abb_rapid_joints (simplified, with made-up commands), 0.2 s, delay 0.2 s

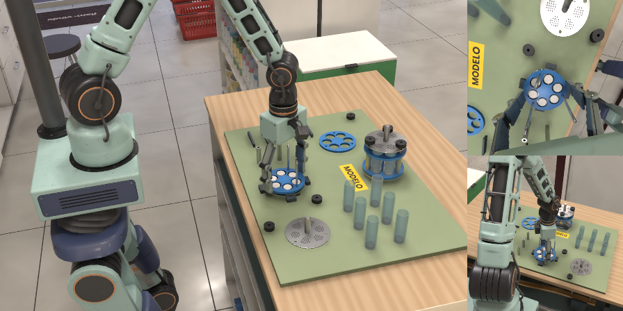R joints -15 33 -19 122 22 28 40, 434 -15 44, 0 0 -100, -87 -48 0, 98. Torso joints 438. Base. Camera 148 -1032 832, 13 82 -56, 98 -20 -7
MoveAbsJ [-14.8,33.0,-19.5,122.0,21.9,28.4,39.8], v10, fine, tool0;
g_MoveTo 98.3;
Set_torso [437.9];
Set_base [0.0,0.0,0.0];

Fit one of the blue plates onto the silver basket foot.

MoveAbsJ [-14.5,33.5,-19.1,122.0,22.3,27.9,39.5], v10, fine, tool0;
g_MoveTo 88.9;
Set_base [-0.1,0.1,0.0];
